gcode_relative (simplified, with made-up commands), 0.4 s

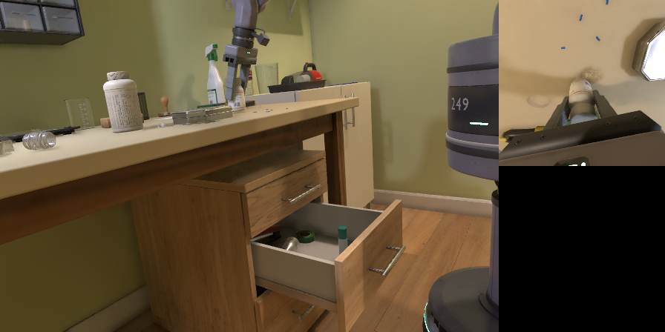R 588 -432 500, 25 -19 -95, 61 79 0, 50. Camera 646 620 504, -7 -97 -21, -99 10 -11

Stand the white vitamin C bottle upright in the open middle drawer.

G91 G1 X-6.8 Y8.3 Z35.7 A0.0 B0.0 C0.0 S44.1
